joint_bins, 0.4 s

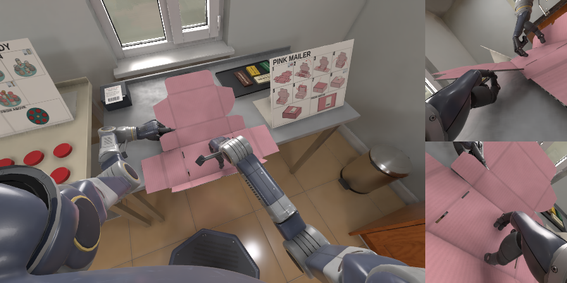R joints -5 19 -39 88 3 -70 15, 445 58 785, -4 -3 -100, 86 51 -5, 66, tips 15 6 125, 23 87 125, 6 87 125, -10 40 66, -21 39 60. L joints 34 39 19 26 60 -97 -119, 523 294 760, 31 -58 -76, -36 66 -66, 0, tips 32 -78 94, 29 -107 123, 5 -40 64, -10 -38 59, -22 -38 55. Torso joints 580. Base. Head 10 57. Camera 101 14 1429, 54 10 -83, 18 -98 0

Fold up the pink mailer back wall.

126 132 128 124 132 123 128 185 128 128 128 128 128 128 128 130 128 128 128 128 128 128 128 128 128 128 128 128 128 128 0 128 128 128 128 127 127 128 128 128 128 128 128 128 128 128 128 128 128 128 128 128
